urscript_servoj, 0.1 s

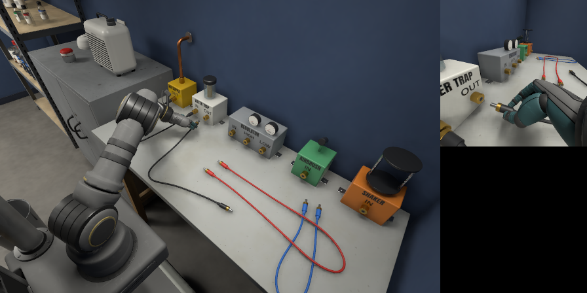R joints -14 55 39 80 92 -84 2, 568 208 42, 67 1 -74, 3 -100 1, 2, tips 12 28 104, 13 49 105, 5 37 53. Torso joints 464. Base. Camera 58 -369 651, 56 46 -69, 66 -75 3
servoj([-0.2465, 0.9615, 0.6786, 1.3982, 1.6023, -1.4672, 0.0336])
rq_move(248)
set_thumb([0.012, 0.028, 0.104])
set_index([0.013, 0.049, 0.105])
set_middle([0.005, 0.037, 0.053])
set_torso([0.464])
set_base([0.000, 0.000, 0.0000])

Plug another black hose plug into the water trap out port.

servoj([-0.2608, 0.9984, 0.6667, 1.3190, 1.6010, -1.4737, 0.0238])
rq_move(255)
set_thumb([0.015, 0.049, 0.096])
set_index([0.017, 0.030, 0.096])
